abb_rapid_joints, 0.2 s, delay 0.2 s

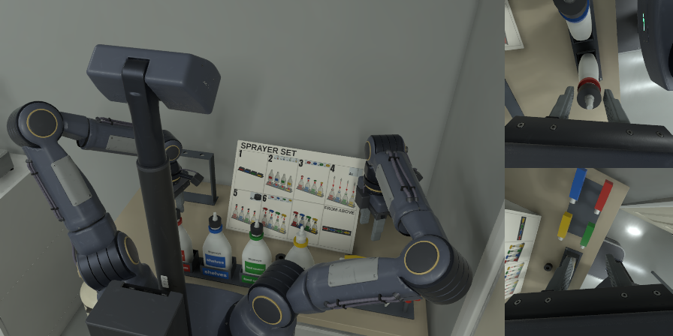R joints -72 -34 -58 109 -48 97 79, 299 -378 1138, 0 0 -100, -89 -46 0, 52. L joints 26 12 51 123 -31 63 -61, 323 152 1055, -1 0 -100, -97 25 1, 46. Torso joints 572. Base. Camera -577 -304 1891, 80 20 -57, 24 -97 -1
T_ROB_R: MoveAbsJ [-71.5,-33.9,-58.3,108.6,-47.6,96.6,79.0], vmax, fine, tool0;
T_ROB_R: g_MoveTo 52.1;
T_ROB_L: MoveAbsJ [25.5,11.9,51.1,123.2,-30.9,62.7,-61.2], vmax, fine, tool0;
T_ROB_L: g_MoveTo 46.4;
Set_torso [571.9];
Set_base [0.0,0.0,0.0];

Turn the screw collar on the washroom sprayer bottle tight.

T_ROB_L: MoveAbsJ [18.8,10.1,43.3,123.6,-29.0,61.3,-12.9], vmax, fine, tool0;
Set_base [0.1,0.1,0.0];
